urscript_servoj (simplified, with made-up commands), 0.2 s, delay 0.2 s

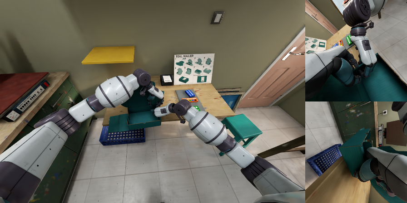R joints 36 36 -35 109 55 -51 -78, 668 -91 836, 69 5 -73, -14 99 -6, 3, tips 21 55 152, 30 80 152, 6 78 151. L joints 74 25 -65 94 69 -76 -28, 669 -53 920, 5 19 -98, -7 98 19, 31, tips 21 -32 153, 29 -84 154, 6 -84 155. Torso joints 516. Base. Head -4 47. Camera 168 -6 1489, 68 -5 -73, -7 -100 0
right: servoj([0.6346, 0.6358, -0.6141, 1.9075, 0.9599, -0.8841, -1.3571])
right: rq_move(249)
right: set_thumb([0.021, 0.055, 0.152])
right: set_index([0.030, 0.080, 0.152])
right: set_middle([0.006, 0.078, 0.151])
left: servoj([1.3000, 0.4302, -1.1283, 1.6461, 1.2076, -1.3266, -0.4846])
left: rq_move(188)
left: set_thumb([0.021, -0.032, 0.153])
left: set_index([0.029, -0.084, 0.154])
left: set_middle([0.006, -0.084, 0.155])
set_torso([0.516])
set_base([0.000, 0.000, 0.0000])
set_head([-0.0739, 0.8185])

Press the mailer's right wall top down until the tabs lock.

right: servoj([0.6479, 0.6193, -0.6332, 1.9150, 0.8684, -0.9292, -1.3083])
right: rq_move(255)
right: set_thumb([0.021, 0.081, 0.139])
right: set_index([0.030, 0.066, 0.149])
right: set_middle([0.007, 0.065, 0.146])
left: servoj([1.2916, 0.4141, -1.1272, 1.6209, 1.1973, -1.3156, -0.4560])
left: rq_move(195)
left: set_thumb([0.021, -0.033, 0.154])
left: set_index([0.029, -0.082, 0.155])
left: set_middle([0.006, -0.082, 0.154])
set_base([0.000, 0.000, 0.0001])
